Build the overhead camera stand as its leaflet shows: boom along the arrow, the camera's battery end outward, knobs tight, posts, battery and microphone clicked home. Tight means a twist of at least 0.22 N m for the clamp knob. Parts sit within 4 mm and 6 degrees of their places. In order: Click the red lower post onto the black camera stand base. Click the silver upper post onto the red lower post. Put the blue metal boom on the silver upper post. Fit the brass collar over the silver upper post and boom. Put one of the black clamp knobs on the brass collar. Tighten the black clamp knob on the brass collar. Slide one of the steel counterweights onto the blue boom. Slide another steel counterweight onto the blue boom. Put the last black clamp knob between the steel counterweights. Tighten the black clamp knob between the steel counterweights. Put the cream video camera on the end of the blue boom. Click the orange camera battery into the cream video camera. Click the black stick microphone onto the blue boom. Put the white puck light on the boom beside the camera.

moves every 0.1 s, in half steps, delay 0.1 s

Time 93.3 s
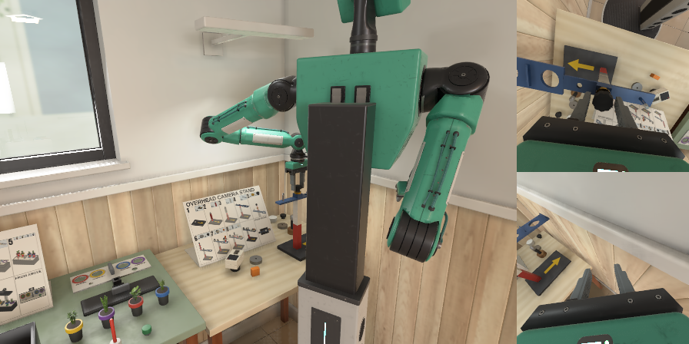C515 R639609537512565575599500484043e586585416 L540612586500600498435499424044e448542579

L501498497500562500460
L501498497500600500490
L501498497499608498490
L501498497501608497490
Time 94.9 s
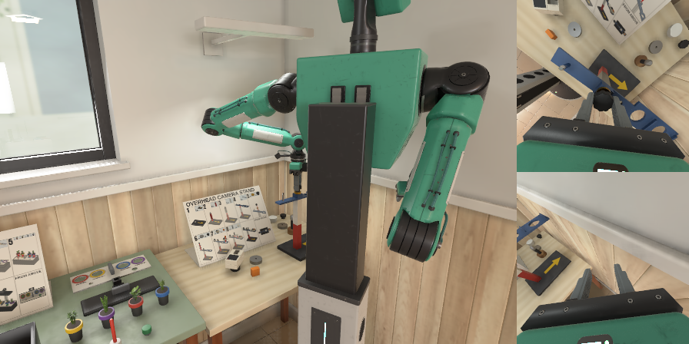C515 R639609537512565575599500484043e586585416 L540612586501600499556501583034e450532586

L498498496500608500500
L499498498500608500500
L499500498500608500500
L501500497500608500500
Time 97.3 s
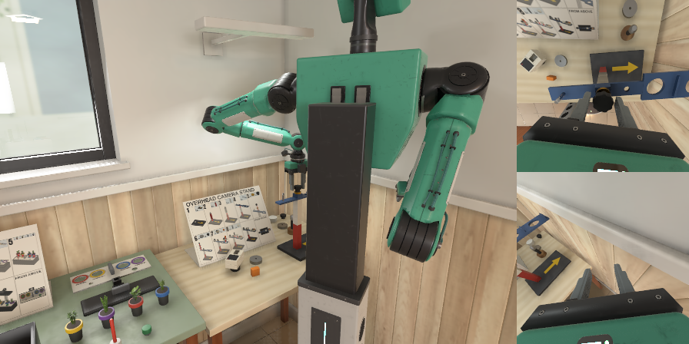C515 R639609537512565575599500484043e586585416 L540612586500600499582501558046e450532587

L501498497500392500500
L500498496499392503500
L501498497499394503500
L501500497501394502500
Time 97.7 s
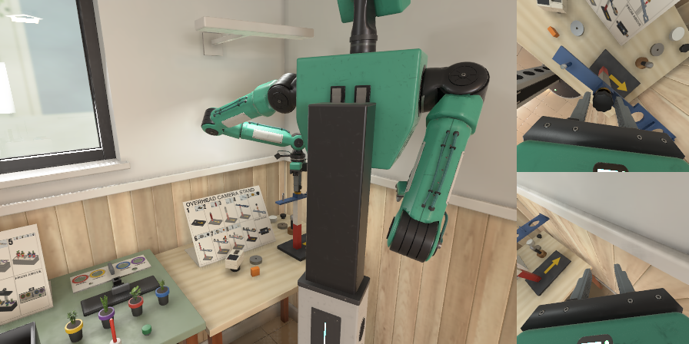C515 R639609537512565575599500484043e586585416 L540612586500600498524502597046e450533586

L501500497501392502500
L501498497500392500500
L501498497500394500500
L501498497501394502500
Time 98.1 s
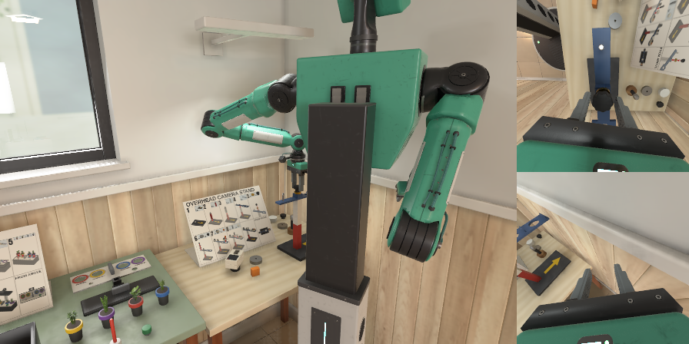C515 R639609537512565575599500484043e586585416 L540613586500600498439502579046e449536584

L501498497499394503500
L501498497500392500500
L501498497500392500500
L500498496501394502500
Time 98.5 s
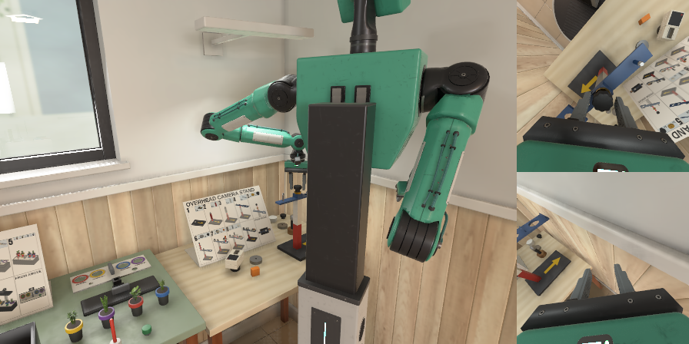C515 R639609537512565575599500484043e586585416 L540613586501600498401501511046e449538582

L500498496499394503500e499508494
L501498497500394500500
L502498499500394500500
L503498496501408502460
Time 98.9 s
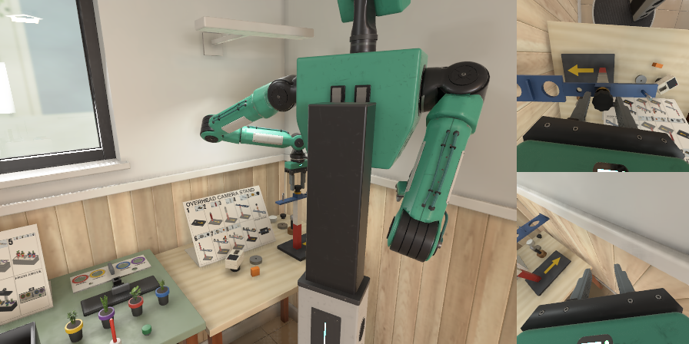C515 R639609537512565575599500484043e586585416 L540613586501600498423499436046e448541580

L501498497501482502460
L500498496500562500460
L501498497501600497490
L501498497501608497490
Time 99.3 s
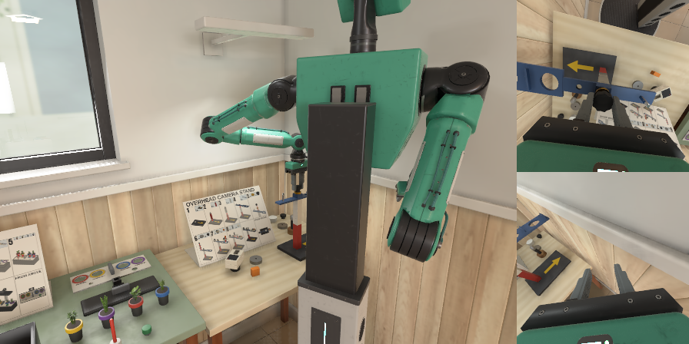C515 R639609537512565575599500484043e586585416 L540612586500600498415499448034e449541580

L501498497499608498490
L501498497501606497500
L501498497501608497500
L501498497501608497500
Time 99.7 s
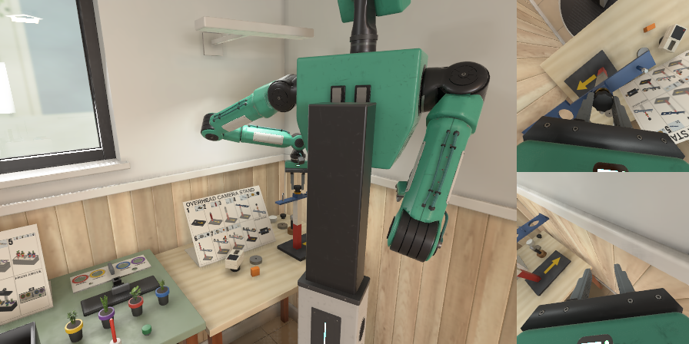C515 R639609537512565575599500484043e586585416 L540612586499600499406500535034e449538583

L501498497498606496500
L501498497498606496500
L501498497498608496500
L501498497498608496500
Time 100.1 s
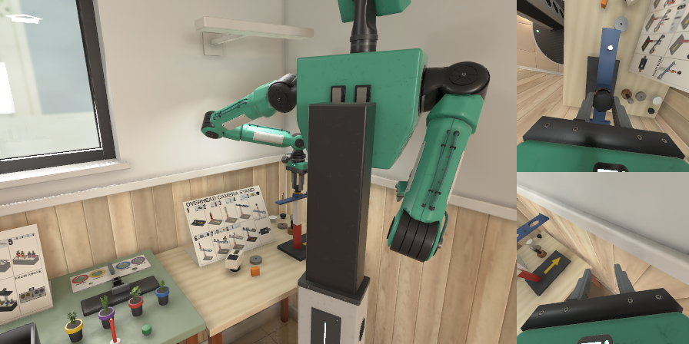C515 R639609537512565575599500484043e586585416 L540613586499600499460500592034e450535584

L501500497496608497500
L500500496497608499500
L500500496497606499500
L501500497497606499500
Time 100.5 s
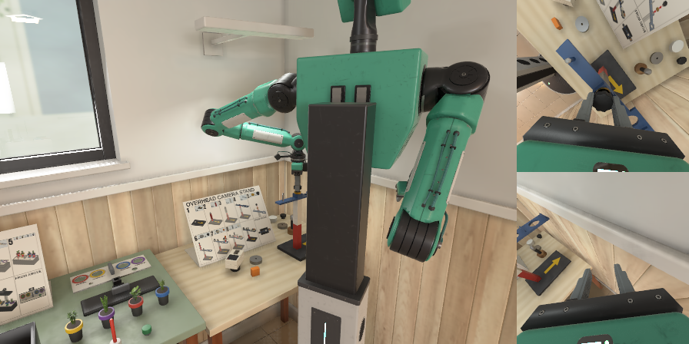C515 R639609537512565575599500484043e586585416 L540613586500600499530500595034e450534585

L500500496497608499500
L501500497500608500500
L499500498500608500500
L499500498500606500500
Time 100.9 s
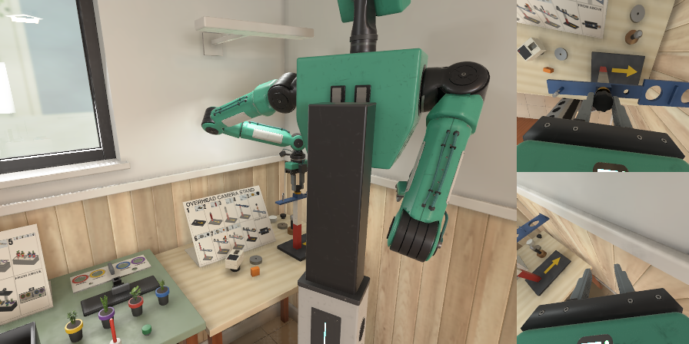C515 R639609537512565575599500484043e586585416 L540613586500600498593500535034e450532587

L501500497500606500500
L501500497500608500500
L501500497501608497500e503484510
L501500497501608497500
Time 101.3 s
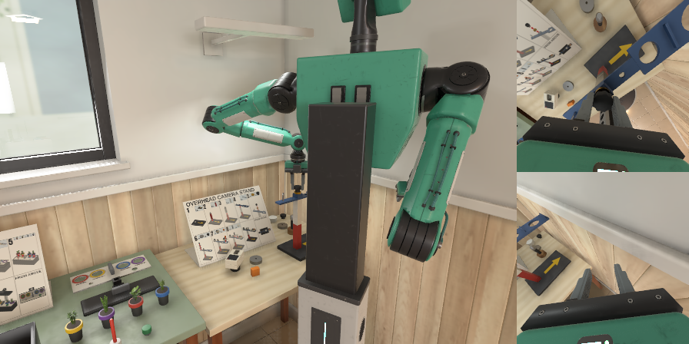C515 R639609537512565575599500484043e586585416 L540613586500600498591499458034e451530588

L501500497499608498500
L501500497499600498500
L501500497499562498500
L501500497499522498500
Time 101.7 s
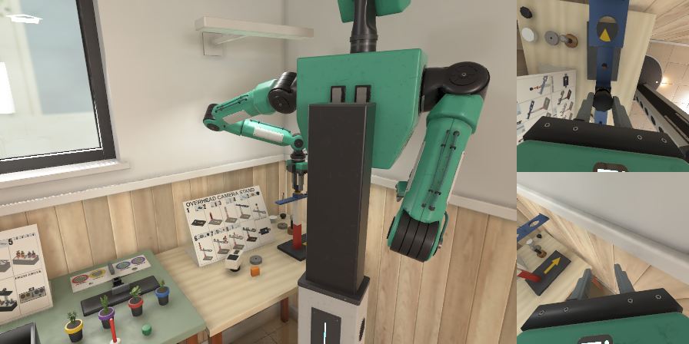C515 R639609537512565575599500484043e586585416 L540613586499600499545499411034e452529589

L501500497499504498500
hold
hold
L501500497499454498512
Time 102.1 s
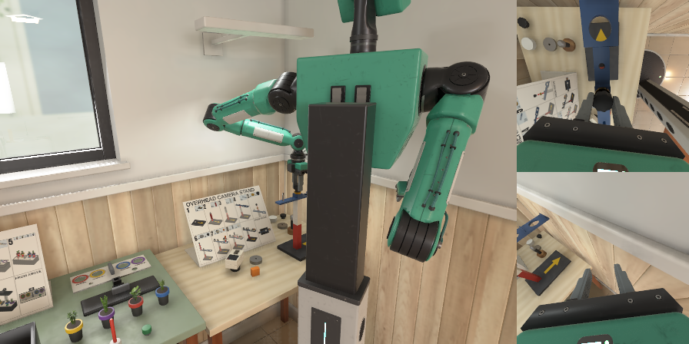C515 R639609537512565575599500484043e586585416 L540613586499600499543499410034e452529589

L501500497499410498500
L500498496500392500500
L500496496498392501500
L503498496498394501500
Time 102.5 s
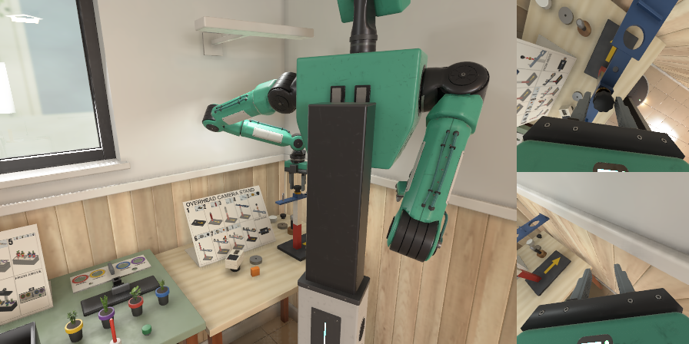C515 R639609537512565575599500484043e586585416 L540613586500600498588499453046e451529588

L501498497501394502500
L501498497501392502500
L501498497501392502500
L501498497499394503500
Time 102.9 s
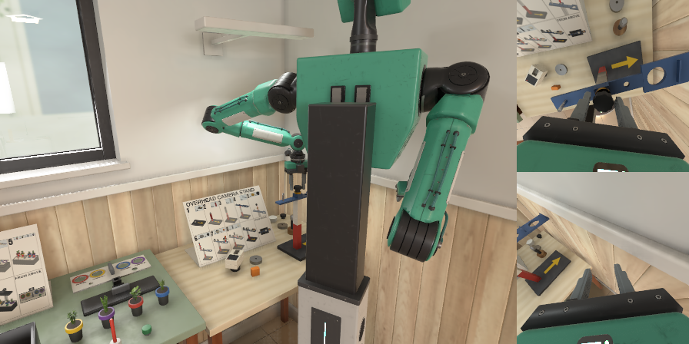C515 R639609537512565575599500484043e586585416 L540613586500600498595500531046e450531587

L503498496499394503500
L501498497501392502500
L500498496501392502500
L501498497500394500500
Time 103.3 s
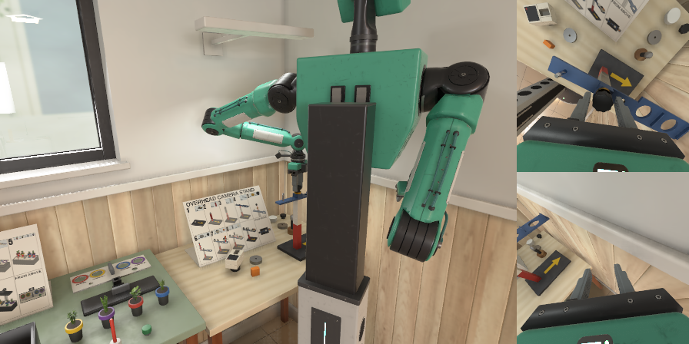C515 R639609537512565575599500484043e586585416 L540613586500600498535502594046e450533586

L501498497500394500500
L501498497501392502500
L501498497499392503500
L501498497499394503500
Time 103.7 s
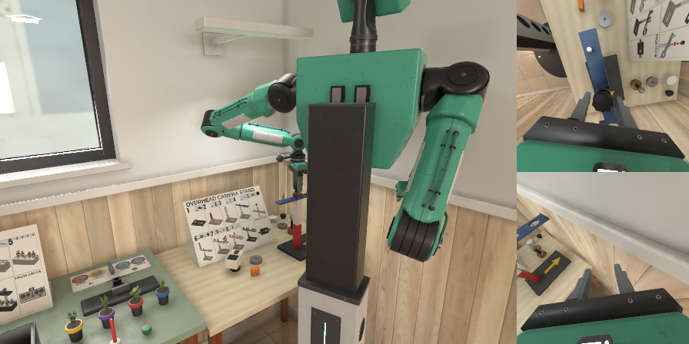C515 R639609537512565575599500484043e586585416 L540613586500600498456502590046e450535584

L501500497501394502500
L501498497501392502500e495504496
L501498497500392500500
L501498497500394500500
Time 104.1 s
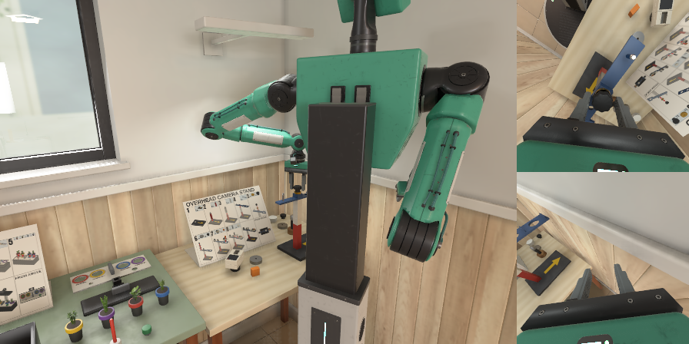C515 R639609537512565575599500484043e586585416 L540613586500600498408501540046e449537583

L501498497501394502500
L501498497501392502500
L500498496501392502500
L500498496500394500500
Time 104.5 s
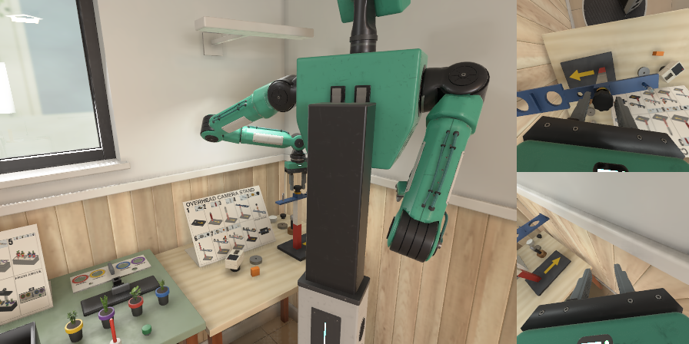C515 R639609537512565575599500484043e586585416 L540613586500600498412499453046e449540580

L501498497500408500460
L501500497500482500460
L501500497500562500465
L501500497500602500500
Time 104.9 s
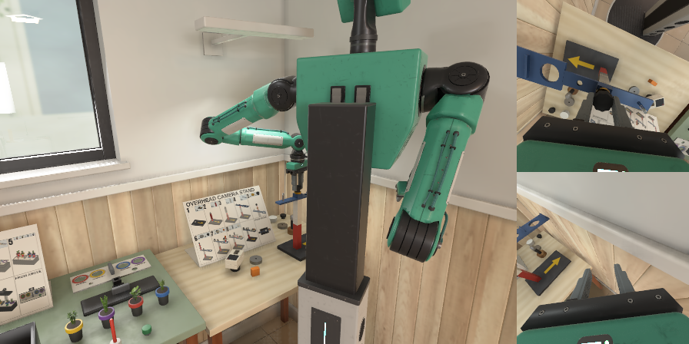C515 R639609537512565575599500484043e586585416 L540613586500600498420499440034e449541579

L501500497500608500500
L501500497501608497500
L501500497501608497500
L501500497501608497500
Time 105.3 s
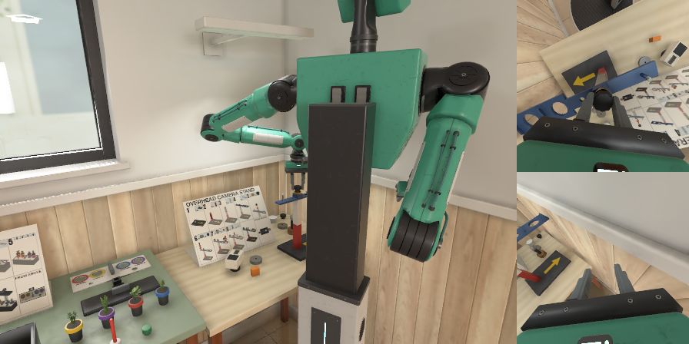C515 R639609537512565575599500484043e586585416 L540613586500600498400500506034e449539581

L501500497499608498500
L501500497499606498500
L500500496498606496500
L500500496498608496500
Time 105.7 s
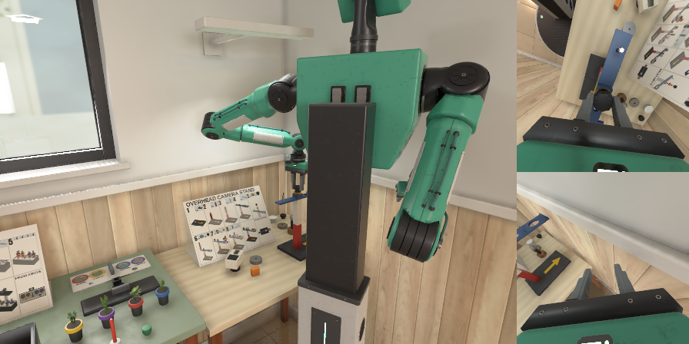C515 R639609537512565575599500484043e586585416 L540613586499600499443500582034e450536584

L500500496498608496500
L500500496498606496500e503482510
L500500496497608499500
L499500498497608499500
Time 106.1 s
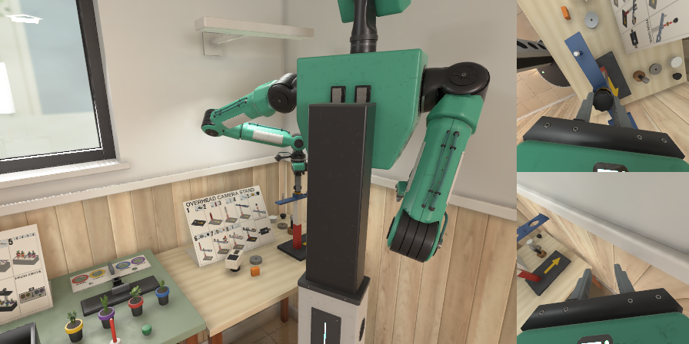C515 R639609537512565575599500484043e586585416 L540613586500600499520501598034e450533586

L498500496497608499500
L498500496498606501500
L499500498500606500500
L499500498500608500500
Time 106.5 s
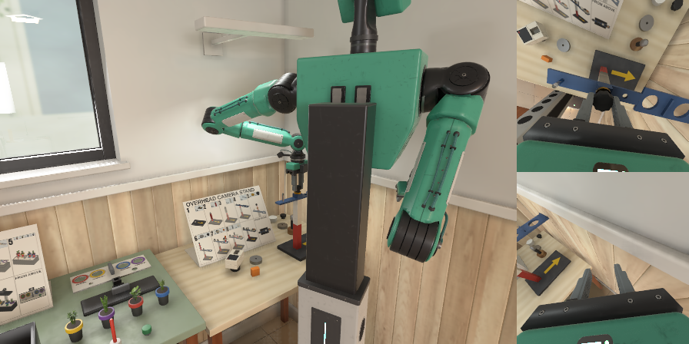C515 R639609537512565575599500484043e586585416 L540613586501600499579500562034e450532586

L499500498500608500500
L501500497500608500500
L501500497499608498500
L501500497499606498500
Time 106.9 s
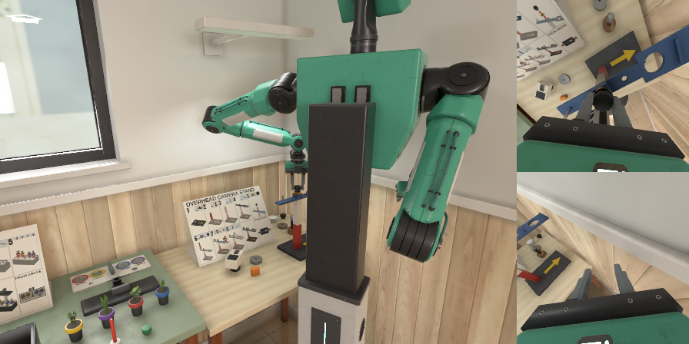C515 R639609537512565575599500484043e586585416 L540613586500600498599500486034e451531588

L501500497501606497500
L501500497501608497500
L501500497499602498500
L501500497499564498500
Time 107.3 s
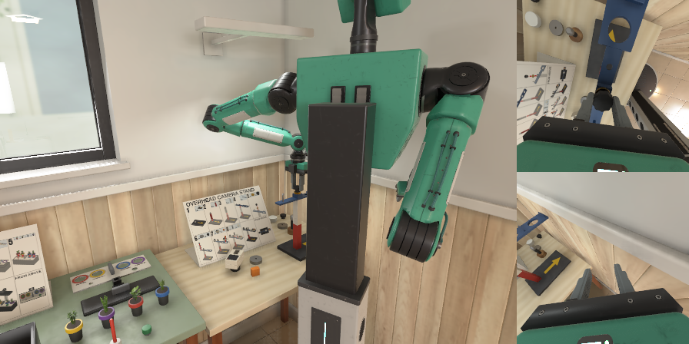C515 R639609537512565575599500484043e586585416 L540613586499600499552499414034e451530589

hold
hold
L501500497499500498500
hold
L501500497499492498512
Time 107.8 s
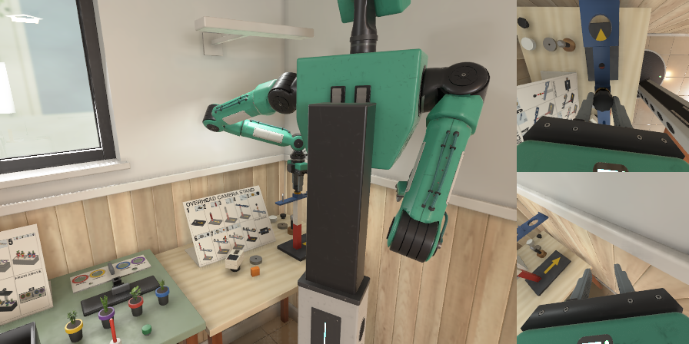C515 R639609537512565575599500484043e586585416 L540613586500600499543499410034e451529589

L501500497499454498500
L501500497497414499500
L501498497498396501500
L503498496501392502500e500502500
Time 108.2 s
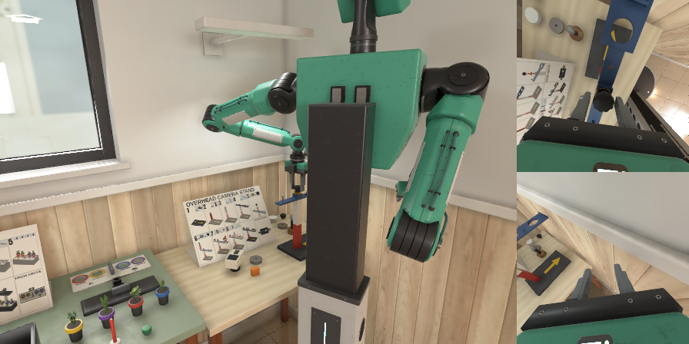C515 R639609537512565575599500484043e586585416 L540613586500600498582499443046e451530588

L503498496501392502500
L503498496501394502500
L501498497501394502500
L501498497500392500500
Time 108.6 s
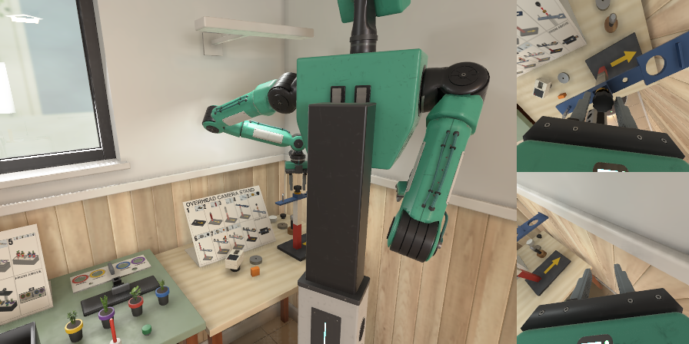C515 R639609537512565575599500484043e586585416 L540613586500600498599500510046e451531588

L501498497500392500500
L501498497499394503500
L501498497499394503500
L501498497501392502500
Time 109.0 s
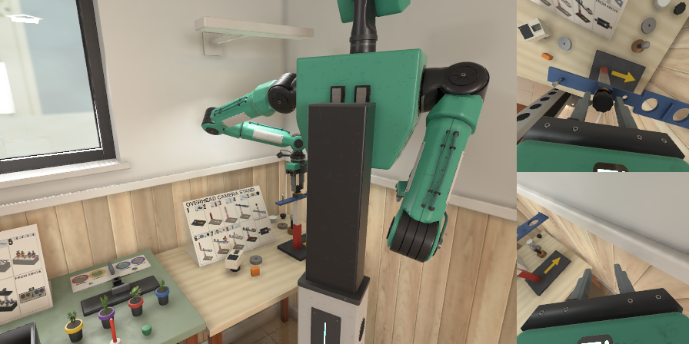C515 R639609537512565575599500484043e586585416 L540613586500600498562502579046e450532586

L501498497501392502500
L500498496500394500500
L501498497500394500500
L501498497501392502500
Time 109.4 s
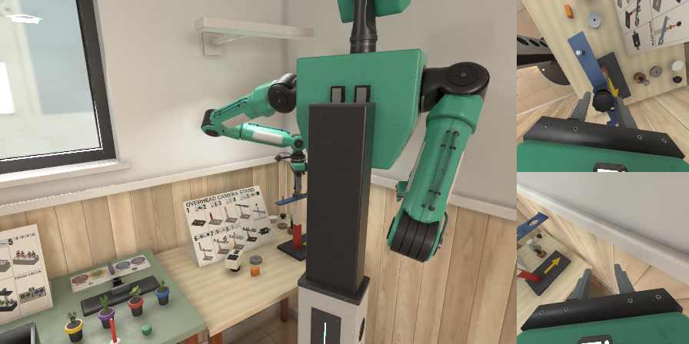C515 R639609537512565575599500484043e586585416 L540613586501600498486502599046e450534585

L501498497499392503500
L501498497498394501500
L501498497501394502500
L501498497501392502500
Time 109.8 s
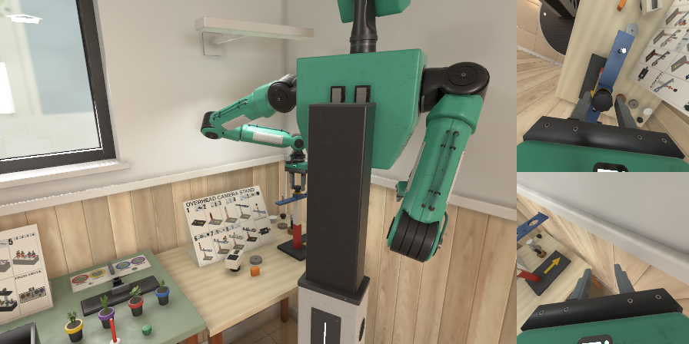C515 R639609537512565575599500484043e586585416 L540613586500600498413501550046e449537583

L501498497500392500500e496504493
L500500496500394500500
L501498497501394502500
L501498497499394503500
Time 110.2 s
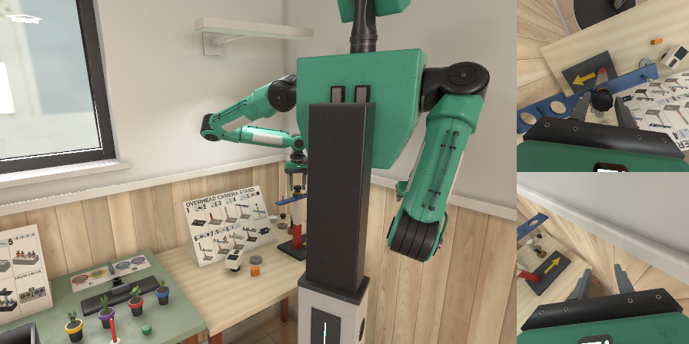C515 R639609537512565575599500484043e586585416 L540613586500600498402500482046e449539581

L501498497500392500500
L501498497500408500460
L500498496500482500460
L501498497500562500460
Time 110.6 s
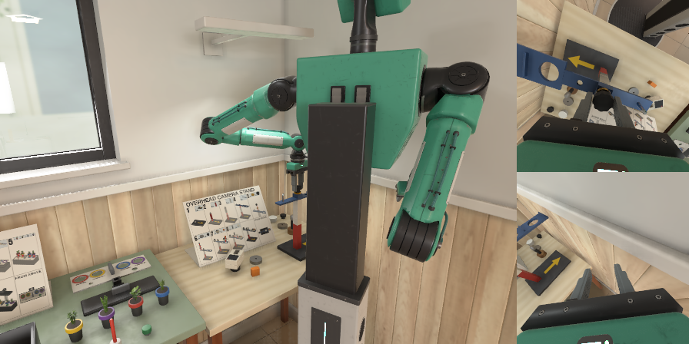C515 R639609537512565575599500484043e586585416 L540613586501600498432499427034e448542579

L501500497500600500500
L501500497502608499500
L501500497502608499500
L501500497501608497500
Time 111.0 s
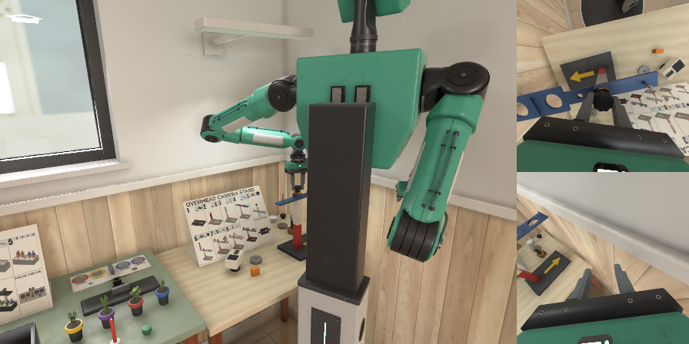C515 R639609537512565575599500484043e586585416 L540613586500600498400500496034e449539581

L500500496501608497500
L500500496501608497500
L501500497499608498500
L500500496499608498500
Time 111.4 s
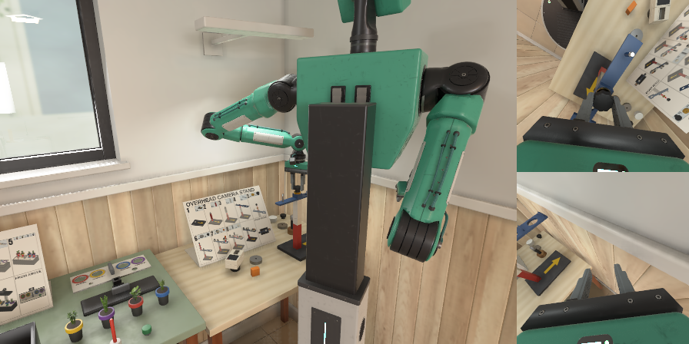C515 R639609537512565575599500484043e586585416 L540613586499600499421500561034e449537583

L500500496498608496500
L500500496498604496500e501480511
L500500496497580499500
L501498497500466500500
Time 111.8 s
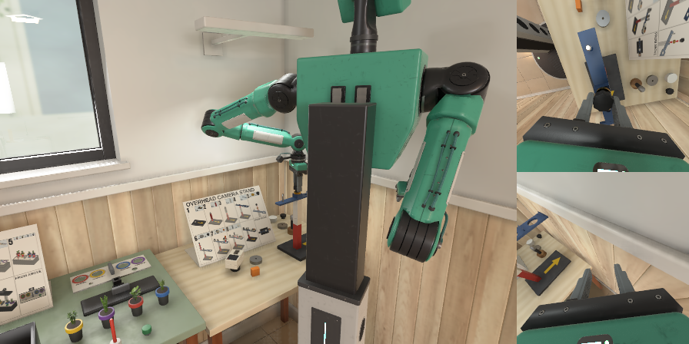C515 R639609537512565575599500484043e586585416 L540613586500600499490501599034e450534585

hold
hold
hold
hold
L499498498501520502500
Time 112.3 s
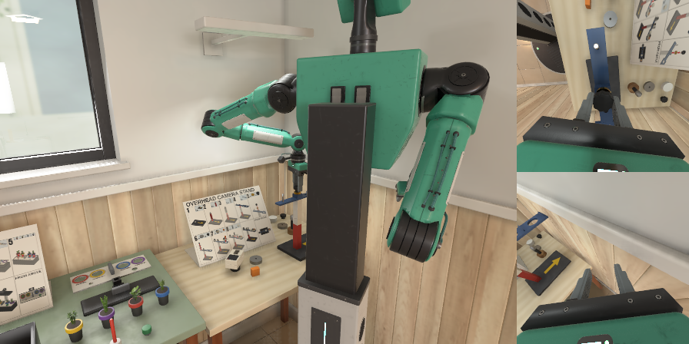C515 R639609537512565575599500484043e586585416 L540613586500600499464501593034e450535585

L499496498500542500500
L499496498500552500500
L501496497501550502500
L501496497500534500500
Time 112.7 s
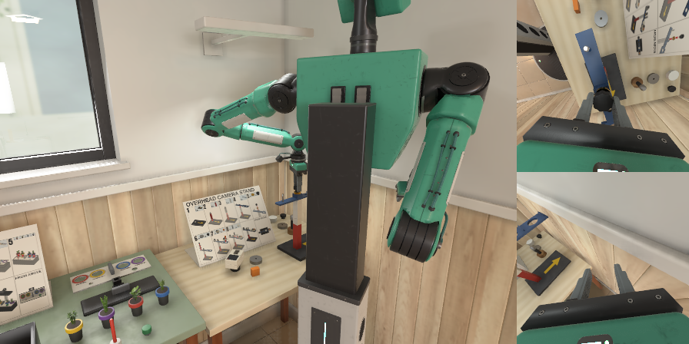C515 R639609537512565575599500484043e586585416 L540613586500600499491501600034e450534585

hold
hold
L501496497503504501513
hold
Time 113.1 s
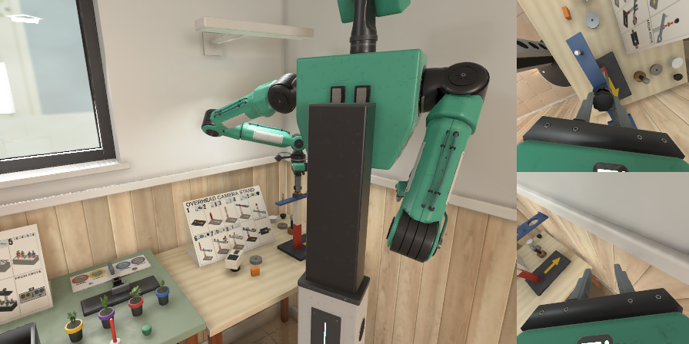C515 R639609537512565575599500484043e586585416 L540613586500600499499501600034e450534585

L501498497500504500500
hold
hold
hold
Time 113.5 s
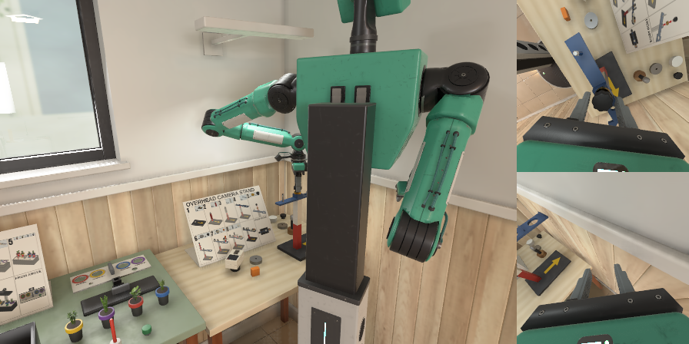C515 R639609537512565575599500484043e586585416 L540613586500600499501501600047e450534585

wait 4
R501516484502498499500 L501470497
R502538470503496501500 L500442500
R506558454503494501500e515476450 L497430521501496502500
R509572444502492499500e524474441 L494440546501494502500
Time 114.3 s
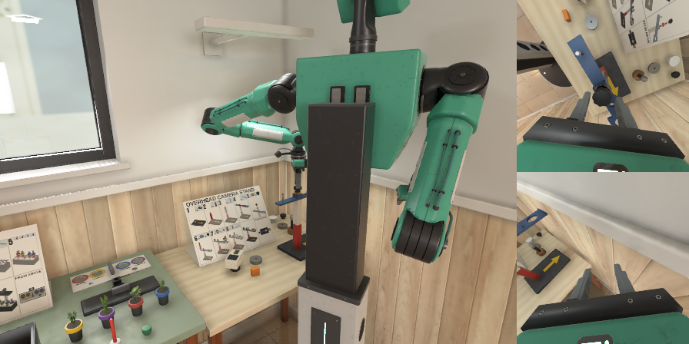C515 R639615533510564576599500486043e589582409 L540605587500600499501501600047e449529586

R510578441500492500500 L489478575501490502500
R512580440498492501500 L487518590500488500531
R513578437497492499500 L489532580500490500500
R514576435497492499500 L490526559501494502500
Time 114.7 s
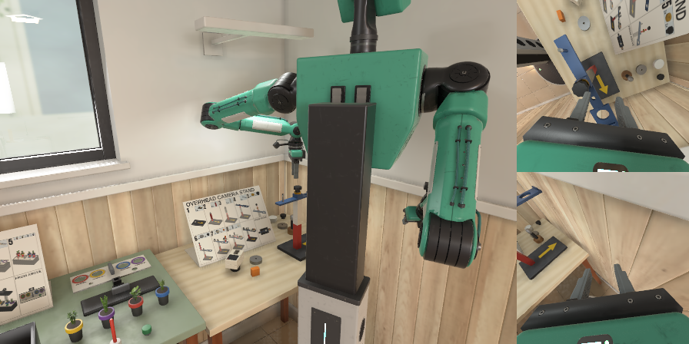C515 R641632520506564576600500493043e601578395 L538603603499600499493501600064e449527587

R508572433498492501500e587472442 L495512530501496502500
R505566435500492500500e590472447 L499502507
R502552443502494499500
R499538458503496501500
